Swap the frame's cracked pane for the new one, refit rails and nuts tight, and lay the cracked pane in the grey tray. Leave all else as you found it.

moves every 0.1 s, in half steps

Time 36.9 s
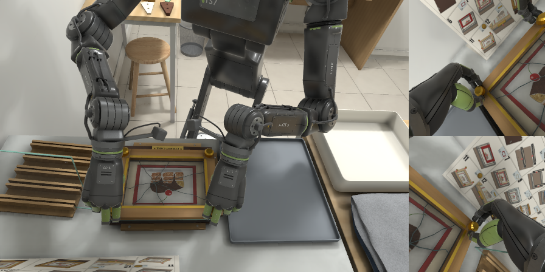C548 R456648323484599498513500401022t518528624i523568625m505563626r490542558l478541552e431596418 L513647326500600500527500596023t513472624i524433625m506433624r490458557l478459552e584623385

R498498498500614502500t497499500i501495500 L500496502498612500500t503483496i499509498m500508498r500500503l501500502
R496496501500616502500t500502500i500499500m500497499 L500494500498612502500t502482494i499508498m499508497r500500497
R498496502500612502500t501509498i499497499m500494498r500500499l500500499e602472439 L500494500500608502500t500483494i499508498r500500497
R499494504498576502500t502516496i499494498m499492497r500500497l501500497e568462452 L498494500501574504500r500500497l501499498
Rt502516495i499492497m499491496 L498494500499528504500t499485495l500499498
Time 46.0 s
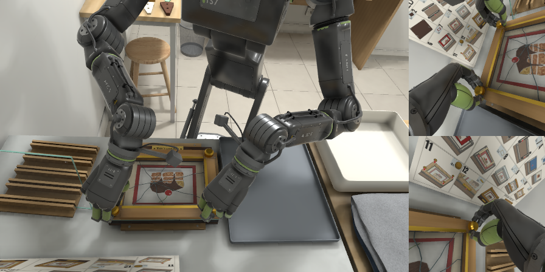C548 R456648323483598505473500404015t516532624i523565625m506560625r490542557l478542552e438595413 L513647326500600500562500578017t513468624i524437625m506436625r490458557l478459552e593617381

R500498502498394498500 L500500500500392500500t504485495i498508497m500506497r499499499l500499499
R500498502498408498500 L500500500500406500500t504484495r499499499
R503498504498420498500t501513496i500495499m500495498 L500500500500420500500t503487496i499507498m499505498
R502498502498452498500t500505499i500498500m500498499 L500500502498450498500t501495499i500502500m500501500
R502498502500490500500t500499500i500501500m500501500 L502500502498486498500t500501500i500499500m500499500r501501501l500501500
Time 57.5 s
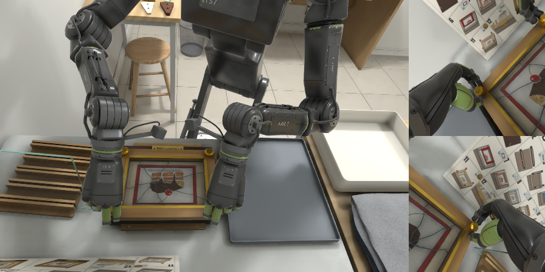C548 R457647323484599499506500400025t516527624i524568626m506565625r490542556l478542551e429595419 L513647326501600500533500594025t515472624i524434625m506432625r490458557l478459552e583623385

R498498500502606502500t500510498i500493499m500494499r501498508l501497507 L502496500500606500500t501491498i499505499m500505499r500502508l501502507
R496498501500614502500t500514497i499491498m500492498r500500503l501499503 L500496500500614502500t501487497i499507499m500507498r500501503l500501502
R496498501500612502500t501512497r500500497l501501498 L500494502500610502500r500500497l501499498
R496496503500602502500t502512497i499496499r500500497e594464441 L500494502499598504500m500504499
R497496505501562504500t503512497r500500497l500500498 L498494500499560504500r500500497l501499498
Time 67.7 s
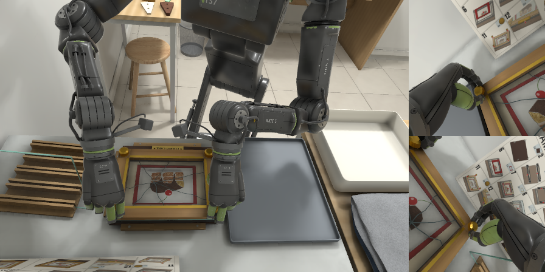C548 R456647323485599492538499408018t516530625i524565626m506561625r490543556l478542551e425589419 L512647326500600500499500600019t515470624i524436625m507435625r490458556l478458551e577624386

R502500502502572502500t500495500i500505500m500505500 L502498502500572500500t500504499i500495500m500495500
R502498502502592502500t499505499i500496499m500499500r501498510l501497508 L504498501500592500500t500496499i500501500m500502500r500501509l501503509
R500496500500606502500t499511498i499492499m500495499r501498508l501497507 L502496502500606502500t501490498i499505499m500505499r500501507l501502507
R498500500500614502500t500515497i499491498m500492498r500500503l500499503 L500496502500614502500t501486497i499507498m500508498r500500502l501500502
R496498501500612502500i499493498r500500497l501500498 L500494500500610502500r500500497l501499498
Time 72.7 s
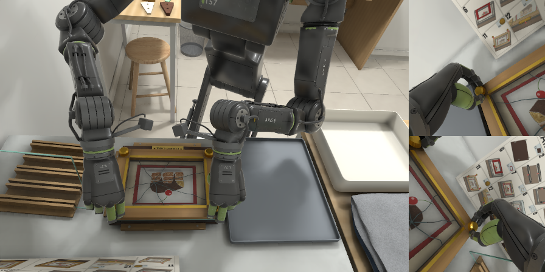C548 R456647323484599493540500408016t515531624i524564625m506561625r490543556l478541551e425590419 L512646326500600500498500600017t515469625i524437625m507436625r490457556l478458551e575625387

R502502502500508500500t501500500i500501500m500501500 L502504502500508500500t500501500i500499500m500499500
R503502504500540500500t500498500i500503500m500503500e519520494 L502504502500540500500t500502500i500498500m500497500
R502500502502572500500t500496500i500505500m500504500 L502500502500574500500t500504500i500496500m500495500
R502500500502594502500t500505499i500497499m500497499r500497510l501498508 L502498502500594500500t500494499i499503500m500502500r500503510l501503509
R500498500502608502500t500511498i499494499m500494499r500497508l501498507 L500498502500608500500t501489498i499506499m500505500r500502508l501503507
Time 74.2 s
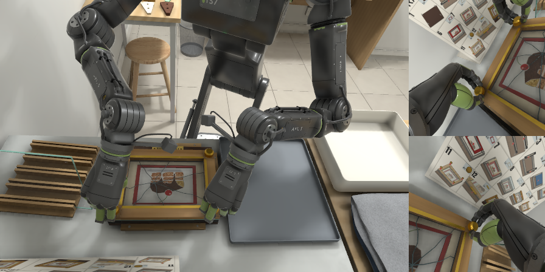C548 R456647323482598501496500400016t516531624i523564625m506560625r490542557l478541551e432592415 L512646326499600500542500591017t514469624i524437625m507436625r490458556l478458551e589620383

R501496504498412498500t501512497i500493498r500501499 L502498500500412500500
R503494504500424498500 L502496502500422498500
R502492502500452498500t500510498i499493499m500497499 L504494501500450498500t502487496r500499499
R502492502498480500500t500509498i499494499
Rt500508498i499495499m500498500 L504496501
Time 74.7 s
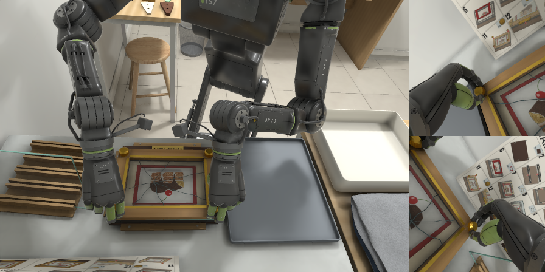C548 R456647323484598492541499409016t515531625i524564626m506560625r490543556l478541551e424588419 L512646326499600500497500600017t514469624i524438625m507436625r490457556l478458551e575625387

R503494504500500500500t500510497m500497499 L504496501500500500500
Rt500511497i499494498
Rt501512497i499493498m500496498
L502492502
R504494501t500511497 L502490502
hold
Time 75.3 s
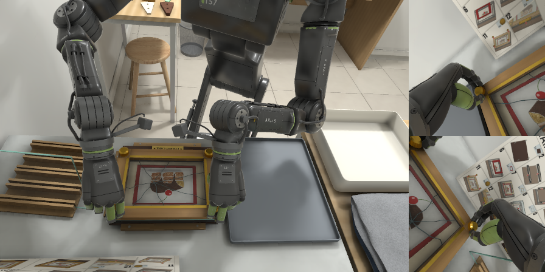C548 R456647323485599493540500409016t515531625i524564626m506560625r490543556l478541551e424588419 L512646326500600500497500600017t515469624i524437626m507436625r490457556l478458551e575625387

hold
R503498504500502500500t500509497i499494498 L502498502500502500500t502490497i499505498
R503502504500510500500t500503499i500498499m500499499 L502504502500510500500t501496499i500502499m500501499
R504502501500538502500t500499500i500501500m500501500e524532499 L502502502500540500500t500501500i500499500m500499500
R502500502502570502500t501497500i500503500m500503500e544548493 L502500502500570500500t500503500i500497500m500497500
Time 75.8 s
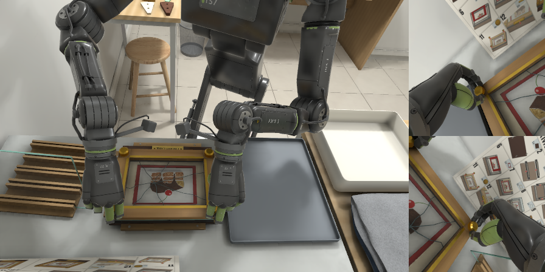C548 R456647323484599494534499406017t514531624i524564625m506561625r490543556l478541551e426591419 L512647326500600500504500600018t515469624i524437625m507436625r490457556l478458551e579624386

R500500500502590500500t501504499i500499500m500499500r500498510l501498508 L502498502500590500500t500496499i499501500m500501500r500503510l501503508
R500500500500604500500t502510498i500496499m500495499r500498508l501498507 L500498502500606500500t500491498i499504499m500504499r500502509l501503507
R498498500500612502500t502514497i499493499m500493498r500500503l500499502 L500496502500612500500t501487497i499507499m499506499r500500503l500501503
R498498500502612502500t502514497r500500497l500500498 L500496500500608502500t500487497r500500497l501500498
R500496502502598502500r500500497e594464441 L500496500501596504500i499506498m500505498r500500497
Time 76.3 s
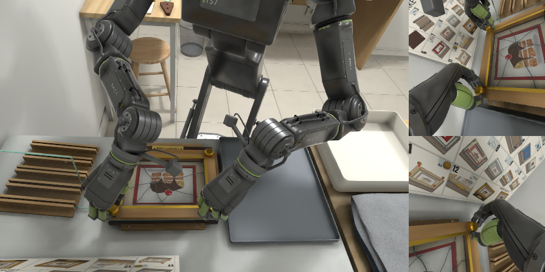C548 R456647323488599510438501421016t513531624i524563625m506559625r490541562l478540556e446596409 L513647326501600500587499550017t516469624i524437626m506436625r490459562l479461556e595614377

R500496502500560502500t504513496r500500497l501501498 L498496500499558504500r500500497l501499498
R498496502498512502500i499495498l501501498e507480486 L498496500498512502500l500499498
R498496502500458502500t505511497i499496498m500497498r500501497l500501498 L496496503500460500500t498488496r500499497l500500498
R498498502500418500500t505512497m500496498l500500498 L496498503502418500500l500500498
R500498502500396500500i500495499r499501498l500501498 L496500503500396500500
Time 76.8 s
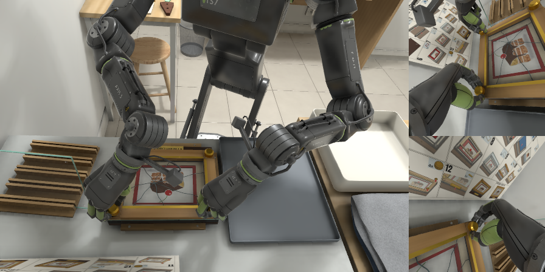C548 R456647323487599511435500424016t514531624i523564625m506560625r490541558l479541553e443593409 L513647326500600500589500546017t515469624i524437625m507436625r490459558l479460553e596614378

R500498502498386500500m500497499r499501498e412496550 L498500502500388500500t501488497r500499498l500499499
R502498502498392498500l500501499 L500498500500394500500
R503494504500408498500r500501499 L502496500500406500500
R503492504500418498500 L502494502500416500500t503488496i499504499r499499499l500499499
R504492501498446498500t502510497 L502494502500446498500
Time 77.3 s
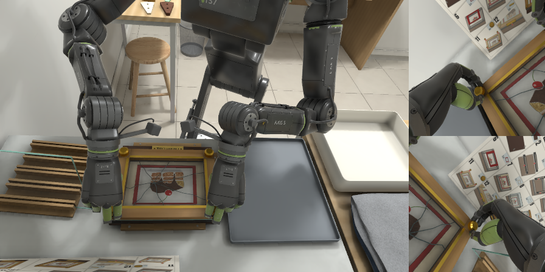C548 R456647323484599495532500405015t515532624i524565626m506560625r490543556l478542551e426590419 L512646326499600500506500600017t514469624i524438625m507436625r490458556l478459551e579623385

Rt502511497i499493498 L502494502500480498500
R507492503498496500500
hold
hold
L502492502
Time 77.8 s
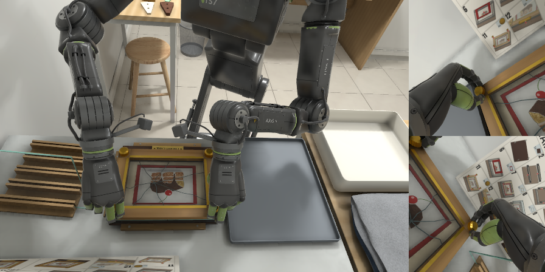C548 R456647323484598492540499409016t515532624i524565626m506560625r490543556l478542551e425590419 L512646326500600500497500600017t515469624i524437625m507436625r489457556l478458551e576624386

L502490502
hold
hold
R505496503500502500500t501510497i499494498 L502498502t501490498i499504499m499504499
R505500503500510500500t501504499i499498499m500499499 L502504502498508500500t500496499i500502499m500502499
R505500503502540500500t500499500i500501500m500501500e521520492 L502502502500540500500t500501500i500499500m500499500
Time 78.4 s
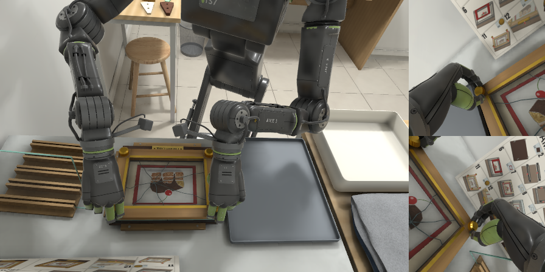C548 R456647323485598492539499408016t515532624i524565625m506560625r490543556l478542551e425590419 L512646326500600500498500600017t515469624i524437625m506436625r489457556l478458551e577624386

R504498501502574500500t501497500i500503500m500503500 L502500502500574500500t500502500i500497500m501497500
R504498499502596502500t501504499i500498499m500498499r500497510l501497508 L502498502500594500500t500496499i500501500m500501500r501503510l501503509
R500498500502608502500t501510498i499495499m500494498r500498508l501498507 L502498502500606500500t500490498i499504499m500504499r501502508l501502507
R498498500500614502500t502515497i499493499m500492498r500500503l500500502 L500498502500612500500t500486497i499507499m499506499r500500503l501500502
R496498501500612502500r500500497l501500498 L500496502500608502500t500488497r500500497l501499498
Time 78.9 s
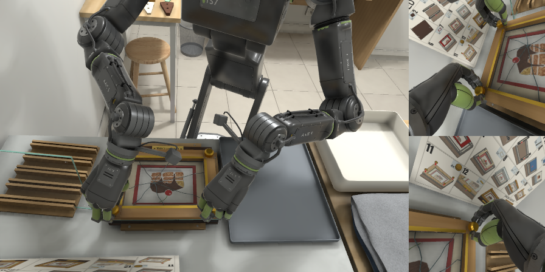C548 R457647323486599508454501411017t514531625i524564625m506561625r490541563l479540557e440595412 L513646326501600499577499564017t516469624i523437625m506436625r490459563l479460557e595615379

R496496503500598502500r500500497l501500498e593466443 L500496500500594502500m500505498r500500497
R497496505501556504500r500500497l501501498 L498496500500554502500r500500497l500500498
R497498505501508504500l500500498e506482489 L498498502500506502500t499489497l500500498
R497498505498456502500t503512497i499496499r500501497l500500498 L499498504500454500500e498522521
R497500505498418500500t503510497i499497499m500495498l500500498 L499500504502416500500t498489496i499505498r500499498l500499498
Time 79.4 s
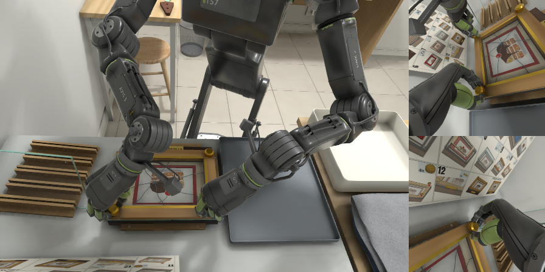C548 R457647323488599512431500428017t514531625i524564625m506561626r490541559l479540553e446591406 L513646325500600500592500540017t516468624i524437626m506436625r490459559l479460553e597611376

R497500505500396500500t502509497m500496498 L498502502502396500500
R498500502500388500500r500501499l500501499 L498502502500388500500
R500498502498396500500t500511497i499495499m500495498e432488538 L500498500500394500500t501489497r499499499l500499499
R501496504498410498500t499513497m500495498 L500496500500408500500
R501494504500422498500i500494498r499501499l500501499 L502496502500420498500
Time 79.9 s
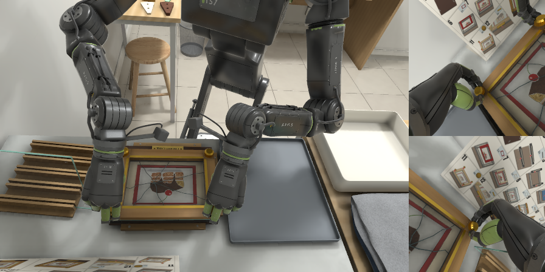C548 R456647323483598497518500402017t516531625i523565626m506561626r490542557l478541552e426590417 L512646326499600500520500598017t514469624i524438625m506436625r490458556l478458551e583623384

R500494502498448498500m500494497 L502494502500448498500
Ri499494498 L502494502500480498500t502490498i499503499m500504499r500499499
R502494502500496500500 Lt502489497i499504499m500505498
hold
hold
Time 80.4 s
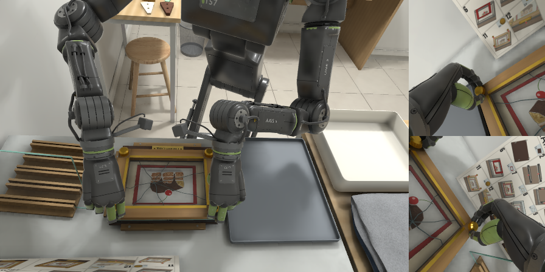C548 R456647323485599493540500409017t515531625i524564625m506561626r489543556l478542551e424589419 L512646326500600500497500600017t515468624i524437625m507436625r490457556l478458551e577624385

L502492502
L502490502
hold
hold
R502498502498502500500t499507498i500498499m500497498 L502498500500502500500t500494498i499503499m500503499
R502502502498510500500t500499500i500499500m500499500 L502504500500510500500t500499500i500501500m500499500
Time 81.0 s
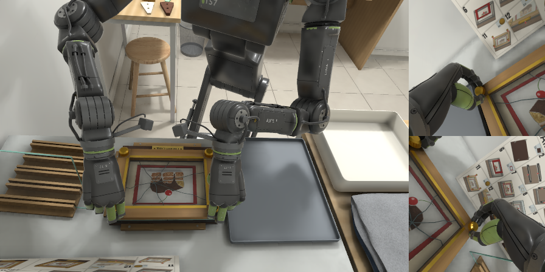C548 R456647323485599493540499408017t515530625i524564625m506561625r489543556l478542551e424589419 L512646326500600500498500600017t515469624i524437625m507436625r490457556l478458551e577624385

R502500502500538500500t500498500i500502500m500502500e522528498 L502502502500540500500t500502500i500497500m500497500
R502500502502568502500t500496500i500504500m500504500e542546494 L502500502500570500500t500504500i500495500m500495500
R500500500502590502500t500506499i499499500m500497499r501497510l501497509 L502500502500588500500t500496499i500502500m500501500r500503510l501503508
R500498500500606502500t500511497i499496499m500494498r501497508l501497507 L500498502500604500500t500490498i500506499m500505499r500503509l501503507
R498496500500612502500t501515496i499493499m500492498r500499503l501499503 L500496502500612502500t500486497i499508499m500507499r500501503l501501502
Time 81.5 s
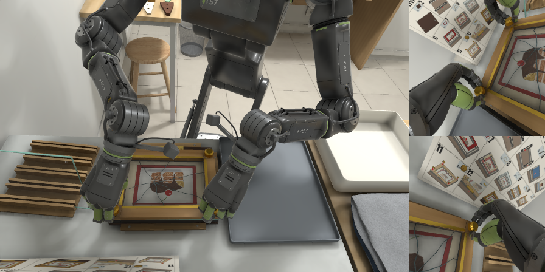C548 R456647323485599506465500406018t514530625i523565625m506561625r490540564l479539558e435596415 L513647326501600500568499573018t516469624i524437625m507436624r490460564l479461558e592618381

R500498500500610500500t502515496r500500497l501501498 L500496502500610502500r500500497
R500496502500598502500t503514496e595464443 L500496500500596502500
R500496502500558502500r500500497l500500498 L498496500500558502500r500500497l500499498
R498496502500512502500t504514496l500500498e509478486 L498496502500512502500l500499498e494502499
R498496502500456500500r500501497l500500498 L497498505500458500500r500499497l500499498e487536529
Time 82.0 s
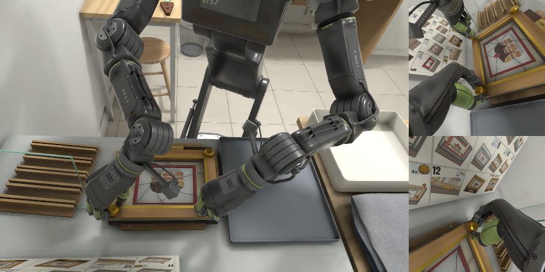C548 R456647323489599513424500435016t513531624i524564625m506560625r490540559l479540554e451592405 L513646325500600500595500532017t517468624i524437626m507436625r490459559l478459553e597610374

R500498502500414500500 L496500503500414500500
R500500502500392500500l500501498 L498500502500392500500i499505498r500499498l500499498
R502500502500384498500r499501498e412496550 L500502502500386500500
R502498502498394498500 L500500500500394500500
R503494504498410498500 L500496500500408500500r500499499
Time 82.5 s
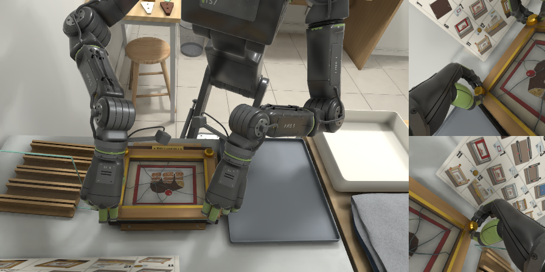C548 R456647323483598499503500400016t515531624i524565625m506559625r490542556l478541552e429592417 L512647326500600500536500593017t515469624i524437625m507436625r490458557l478458551e586622384

R505492503500420498500i499494498r500502499l500501499 L502496502500420500500
R504492501498450498500t501511497i499494498m500496498 L502494502500448500500
R506492501498482500500t501512497 L502494502500480498500
R507492503
hold
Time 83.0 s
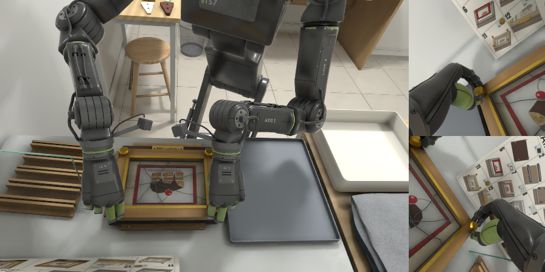C548 R456647323484598493540500408016t516532625i524565625m507560625r490543556l478542551e425590419 L512646326500600500497500600017t515469624i524437625m507436625r490458556l478458551e575625387

hold
L504494501
L504490501t502488497m499505498r499499500
hold
hold
R505496503500502500500t500510497i499495499 L502498502t501491497i499504499m500503499
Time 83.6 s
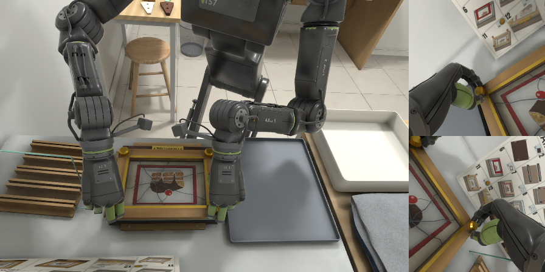C548 R456647323484598493540499408016t516532625i524565625m507560625r490543556l478542551e425590419 L512646326500600500497500600017t516469625i524437625m506436625r489457556l478458551e575625387

R507500503500510500500t500504499i500498499m500499499 L502504502500510500500t500497499i500502500m500501500
R507500503500540500500t500499500i500501500m500501500 L502502502500540500500t500501500i500499500m500499500
R504498501502570500500t501497500i500503500m500503500 L502500502500570500500t500503500i500497500m500496500
R504498499502590500500t502495500i500505500m500504500 L502500502500588502500t499505500i500495500m500494500
R500498500502606502500t501493500i500507500m500509500r500499502l500499501 L502498502500604502500t499507500i500494500m500493500r500500503l500500502
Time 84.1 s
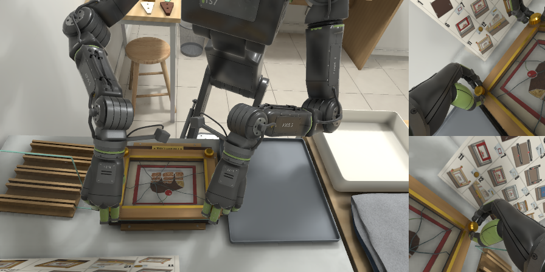C548 R456647323484599499506500400021t515529625i524567625m507563625r490543556l478542551e430593416 L513647326501600500534500594022t516471625i524435625m506434625r489457556l478458551e587622384

R496498501502614502500t500504500i500496500m499500500r500497511l501497509 L500496500500612500500t499496500i500505500m501504501r501503510l501503508
R496498501500614502500t499507500i500490500m500499500r500497510 L500496500500610500500t499493500i500505500m501504501
R496498503501602504500t500506499i500499500m500496499e603474443 L498496502500598502500i500506500m500505500
R497496505501560504500t501509497i499500499m500495498r500500499l500501500 L498496502501556504500t500498499i499501499
R495494505498510502500t501512496i499499499m500494498r500500497l501500497e506486491 L498496502500508502500t500494498i499503499m500503499r500500499
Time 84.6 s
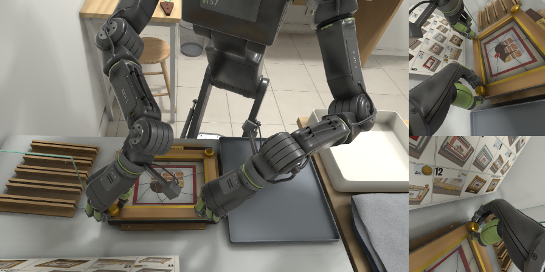C548 R457647323490599513422501437020t515530625i524566625m506565625r490540566l479539559e452591404 L513646325500600500596500528020t515470625i524436626m506435626r490460566l479461559e596610374

R495496505498454502500t501509497i500498499m500496499l501500497 L497500505500454500500t501490497i499506498m500504498r500500497l500499498
R494498503498416502500t501510498m500496499r500500497l501501497 L497500505500416500500t501494498i499505499m500502499l501500497e489538535
R497498505498394500500r500500497l501500498 L497500505500396500500t502493498m500502499r500500497l501500497
R497498505500386500500t499510497l500500498 L497500505502388500500t502491498r500500497l501499498
R496498503498396500500i499498500r500500497l500500498 L498498502500394500500t503490498i499505499m500503499l500500498
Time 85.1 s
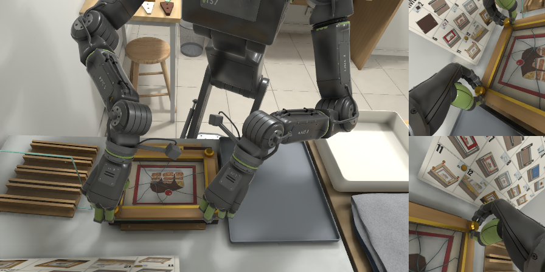C548 R457647324484599505473500404017t516532624i524566624m506563625r490540561l479539555e432592415 L513647326500600500562500579018t514469624i524436625m506436625r491460562l479461556e590620383

R498494500498408498500l500500498 L498496502500406500500t503489497m500504498r500500497l500500498
R498492500498420498500r500501497l500501498 L498494502500418500500i499506499l500500498
R500492500496448499500 L500494502500448498500i499506498m500504499r499500497l500499498
R500490500 Lr499499498l500499498
Rt498509497r500501499l500501499 L500494502
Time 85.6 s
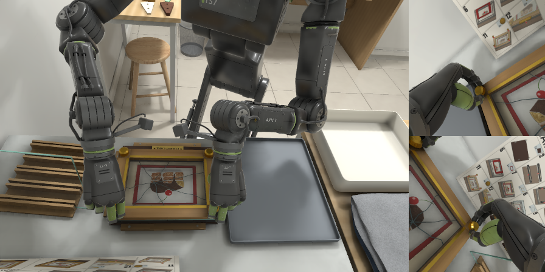C548 R456647323485599493540499408017t516532624i523566625m506563625r490541557l479540552e425590419 L513646326500600500497500600017t514469624i523437626m506436625r490460558l479460553e576625387

L500494500500500500500
R502492500t498508498 Lt503491498i500505499m500503499r500499499l500499499
R500496500500502500500t500503500i500499500m500499500 L500498502500502500500t501496499i500502499m500501499
R500500500500506500500t500499500i500501500m500501500r500499500l500499501 L500502502500508500500t500501500i500499500m500499500r500501500l500500501
R500500500500534502500t500497500i500504500m500503500 L500502502500536500500t500503500i499497500m500497500r500501501l500501501
